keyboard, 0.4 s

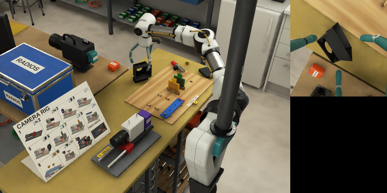R -4 1148 1701, -7 99 14, -56 8 -83, 111, tips 0 -62 199, 54 31 200, -54 31 199. Base. Camera 1300, 0 64 77, 100 -1 0

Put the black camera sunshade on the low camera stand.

> a1 f36 w3
